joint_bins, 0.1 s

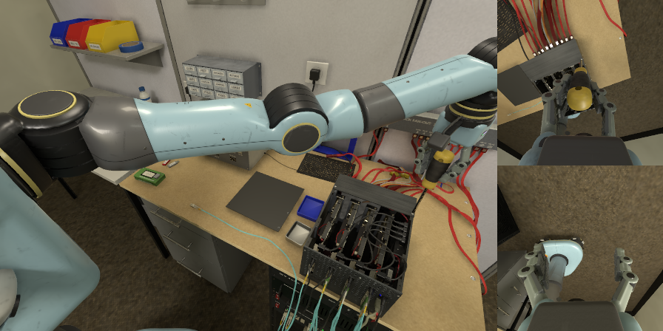R joints 29 0 84 0 -114 0, 507 -241 804, -6 0 -100, 0 -100 0, 104. L joints 80 39 25 6 -103 27, 554 658 1044, 2 5 -100, 90 -44 0, 31. Torso joints 440. Camera 423 132 1419, -42 63 -65, 86 51 -6

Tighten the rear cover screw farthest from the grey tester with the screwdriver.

128 128 128 128 128 128 255 127 128 128 129 129 128 0 128
